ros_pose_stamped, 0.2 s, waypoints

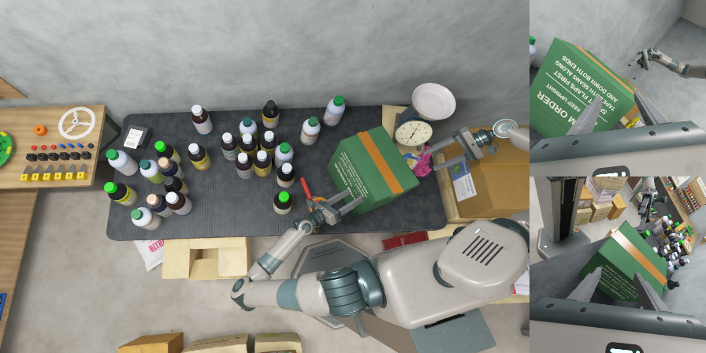R 418 -366 1165, 1 72 -69, 77 43 46, 76. L 374 -15 1100, 26 -97 -6, -65 -21 73, 76. Base. Camera 171 417 2279, 32 -7 -95, -28 -96 -2
right_pose: {position: {x: 0.4180, y: -0.3659, z: 1.1647}, orientation: {x: -0.396, y: -0.831, z: -0.356, w: 0.162}}
right_gripper: {position: 0.0759}
left_pose: {position: {x: 0.3741, y: -0.0153, z: 1.0998}, orientation: {x: 0.705, y: -0.176, z: 0.331, w: 0.602}}
left_gripper: {position: 0.0759}
base: {forward: 0.0000, left: 0.0000, turn_left: 0.000}

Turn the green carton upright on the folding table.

right_pose: {position: {x: 0.4166, y: -0.3673, z: 1.1469}, orientation: {x: -0.390, y: -0.813, z: -0.391, w: 0.186}}
left_pose: {position: {x: 0.3731, y: -0.0225, z: 1.0934}, orientation: {x: 0.700, y: -0.174, z: 0.334, w: 0.607}}
base: {forward: 0.0000, left: 0.0002, turn_left: 0.000}
